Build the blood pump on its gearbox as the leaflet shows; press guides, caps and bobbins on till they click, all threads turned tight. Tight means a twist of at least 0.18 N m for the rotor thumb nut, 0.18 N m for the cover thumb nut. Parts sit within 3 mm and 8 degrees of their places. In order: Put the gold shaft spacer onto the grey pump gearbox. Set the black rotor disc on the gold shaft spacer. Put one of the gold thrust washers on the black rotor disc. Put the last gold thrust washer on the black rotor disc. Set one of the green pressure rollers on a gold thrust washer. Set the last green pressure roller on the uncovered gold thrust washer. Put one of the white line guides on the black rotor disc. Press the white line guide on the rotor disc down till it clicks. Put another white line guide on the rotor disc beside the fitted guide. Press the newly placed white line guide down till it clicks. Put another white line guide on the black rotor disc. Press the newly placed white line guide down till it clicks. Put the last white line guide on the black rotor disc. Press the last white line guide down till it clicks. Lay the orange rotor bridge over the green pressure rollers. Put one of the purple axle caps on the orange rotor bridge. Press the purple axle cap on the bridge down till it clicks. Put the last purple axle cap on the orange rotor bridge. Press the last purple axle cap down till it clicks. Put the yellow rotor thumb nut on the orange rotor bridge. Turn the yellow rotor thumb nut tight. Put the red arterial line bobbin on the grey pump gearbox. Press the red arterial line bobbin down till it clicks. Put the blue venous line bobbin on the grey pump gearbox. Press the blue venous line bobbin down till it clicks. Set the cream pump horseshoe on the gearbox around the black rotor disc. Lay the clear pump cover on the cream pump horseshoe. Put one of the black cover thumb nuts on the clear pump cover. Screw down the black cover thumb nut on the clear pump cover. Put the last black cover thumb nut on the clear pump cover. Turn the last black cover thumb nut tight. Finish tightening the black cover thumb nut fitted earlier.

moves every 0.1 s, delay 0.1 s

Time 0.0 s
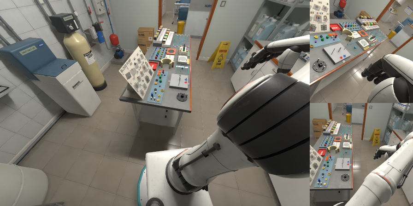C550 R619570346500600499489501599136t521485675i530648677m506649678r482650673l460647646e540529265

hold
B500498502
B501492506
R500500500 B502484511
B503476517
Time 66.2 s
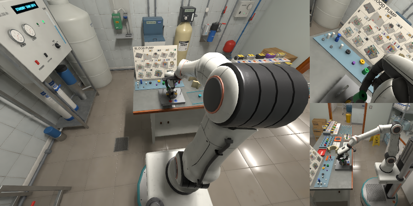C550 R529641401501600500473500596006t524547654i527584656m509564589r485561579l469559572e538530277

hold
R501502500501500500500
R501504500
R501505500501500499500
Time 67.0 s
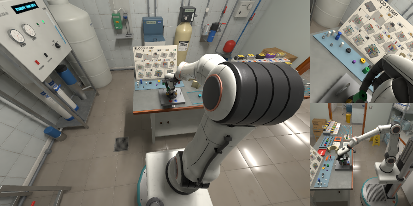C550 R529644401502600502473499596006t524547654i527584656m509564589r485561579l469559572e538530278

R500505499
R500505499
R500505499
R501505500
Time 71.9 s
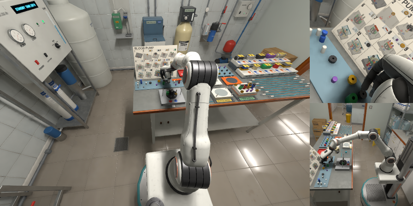C550 R525658447501600499450501587017t524540654i525594656m509562605r486557594l469556585e540555325

R501499500501500500500
hold
R500500499
R497504497
R495509495
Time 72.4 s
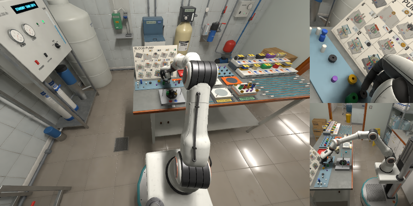C550 R525658447501600500450501587017t524540654i525594656m509562605r486557594l469556585e540555325

R495510495500499500500
R497509497
R499507499
R500506499
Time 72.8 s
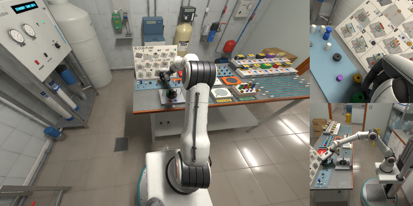C550 R523663446501600500449501586017t524540654i525594656m509562605r486557594l469556585e540555325

R500503499
hold
hold
Rt500503500i500497500
Rt500505500i500495500
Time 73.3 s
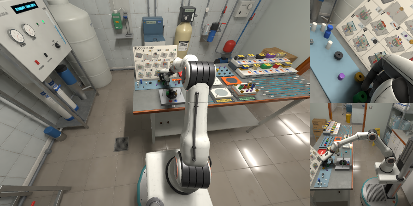C550 R523664446501600500449501586017t524540654i525594656m509562605r486557594l469556585e540556326

hold
Ri500495500
Ri500495500
Rt500501500i501495500
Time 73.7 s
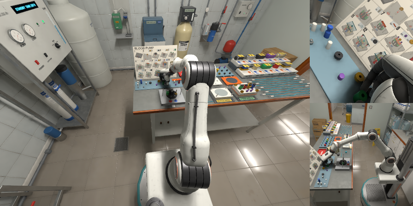C550 R523664446501600500449501586009t524544654i525588657m509562605r486557594l469556585e540556326

Rt500500499i500498499
Rt501506497i501494496m500500497r500500497l501500497
Rt502512495i502489494m500499495r500500496
Rt501513495i502488494r500500496l501501496
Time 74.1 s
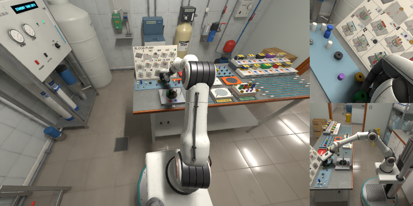C550 R523664446501600500449501586007t525545653i525585655m509562603r486557591l470556583e540556326

Rt501514495i502487495m500500495r500500496l501501496
Rm500500495r500500496
Rt502514495r500501496l501501497
Rm500500496r500501496l500501497
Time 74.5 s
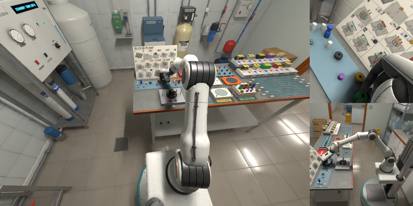C550 R523664446501600500449501586005t523546653i525584656m509561597r486557587l470557579e540556326

Rm500500496r500501496l500501497
R501497498
R503488494500499500500t503513495m500501496r499501496l500501497
R507478487500497500500
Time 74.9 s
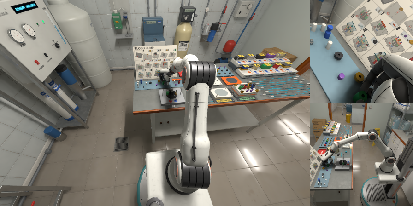C550 R524662445501600500449501586005t523546654i525585656m509561592r486558583l470558575e540554324

R514474473500494500500
R522475461500492500500m500502498r500502498l500501498
R525476455500491501500
R525477455499491501500
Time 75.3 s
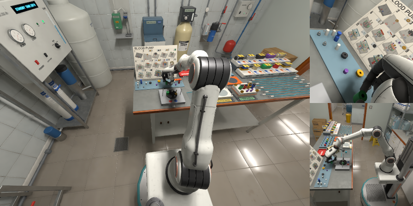C550 R531653432501600501441499581006t524546654i525585656m509563589r486559580l469560573e542547316

R524477455498490500500
R524477455498490500500
R523479458498491500500
R521482463498492500500
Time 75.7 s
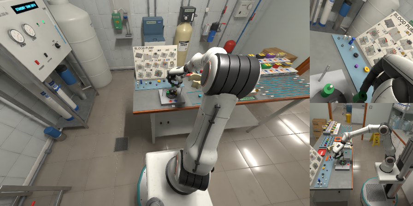C550 R541643413500600502430499572007t524546654i525585656m509564589r486560579l469560572e545538301

R515492473498494500500
R508502484497496500500
R503505493
hold
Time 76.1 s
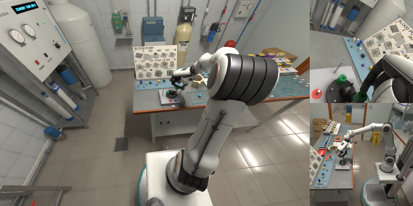C550 R546641403500600501425500566007t524546654i525585656m509564589r486560579l469560572e546535294

R500500499
hold
hold
hold
R500500499
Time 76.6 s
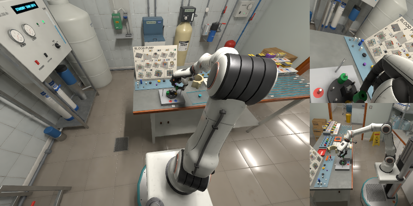C550 R546641403500600500425500566007t524546654i525585656m509564589r486560579l469560572e547536295

R501502499502500499500
R501504499
R500505499
R500505499t504514495r499501500
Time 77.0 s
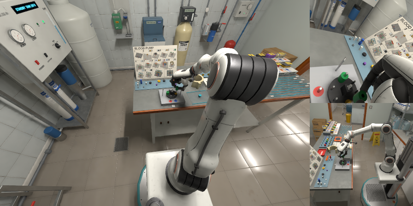C550 R547642404501600501425500566007t524546654i525585656m509564589r486560579l469560572e547535294

R500505499501500500500
R500505499
R500505499
R500504499
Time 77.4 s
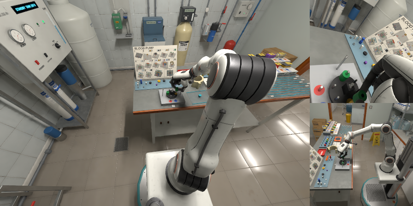C550 R547645404501600502425500566007t525546654i525585656m509564589r485561579l469560572e547536295

R500504499
R500505499
R500505499
R500505499
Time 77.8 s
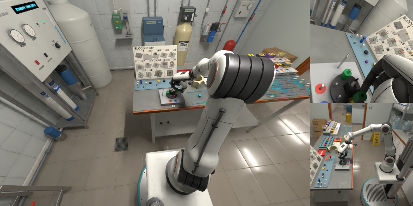C550 R547648403501600502425500566007t525546654i525585656m509564589r485561579l469560572e547536296

R500505499
R500505499
R500504499
R500504499
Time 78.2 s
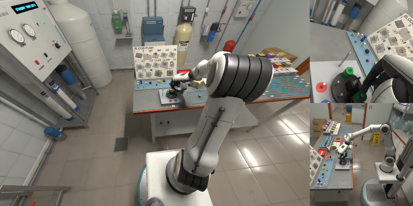C550 R547650403501600502425500566007t525546654i525585656m509564589r485561579l469560572e547537297

R500505499
R500505499
R500504499
R500504499
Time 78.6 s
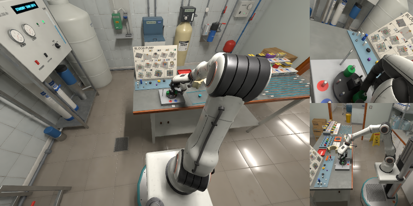C550 R547653403501600502425500566007t525546654i525585656m509564589r485561579l469560572e548537298

R500505499
R500504499
R500499499
hold
